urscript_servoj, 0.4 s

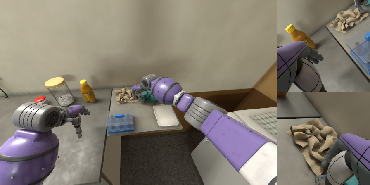R joints 71 14 -62 52 55 -50 1, 632 -49 932, 0 0 -100, 86 51 0, 11, tips 15 28 124, 15 65 125, 6 44 74, -10 40 66. L joints 20 21 -1 133 18 -101 15, 400 219 1015, 0 -1 -100, -100 0 0, 96, tips 15 12 123, 21 -106 124, 4 -106 125, -13 -107 122. Torso joints 525. Base. Head -6 40. Camera 105 -9 1431, 76 -8 -64, -10 -100 0
servoj([1.2449, 0.2433, -1.0738, 0.9024, 0.9549, -0.8757, 0.0175]) # right
rq_move(226) # right
set_thumb([0.015, 0.028, 0.124]) # right
set_index([0.015, 0.065, 0.125]) # right
set_middle([0.006, 0.044, 0.074]) # right
set_ring([-0.010, 0.040, 0.066]) # right
servoj([0.3435, 0.3642, -0.0224, 2.3138, 0.3210, -1.7708, 0.2691]) # left
rq_move(0) # left
set_thumb([0.015, 0.012, 0.123]) # left
set_index([0.021, -0.106, 0.124]) # left
set_middle([0.004, -0.106, 0.125]) # left
set_ring([-0.013, -0.107, 0.122]) # left
set_torso([0.525])
set_base([0.000, 0.000, 0.0000])
set_head([-0.0999, 0.7006])

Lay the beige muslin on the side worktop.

servoj([1.2793, 0.1213, -1.0548, 0.6533, 1.0087, -0.8015, -0.1218]) # right
rq_move(223) # right
set_middle([0.006, 0.044, 0.075]) # right
set_ring([-0.010, 0.040, 0.065]) # right
set_head([-0.1017, 0.7026])
